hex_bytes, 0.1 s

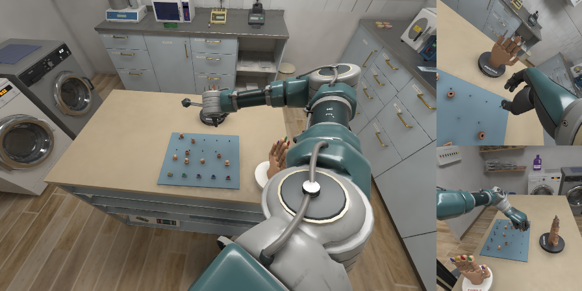R -7 557 555, 2 100 4, 19 -5 98, 26, tips 14 26 125, 24 67 125, 7 68 125, -10 41 66, -22 39 59. Base. Camera 716, 0 80 60, 100 0 0

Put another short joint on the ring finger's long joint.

7B171D8A88017FB8B8B91800800800800800800800800800800800800800800800800800800
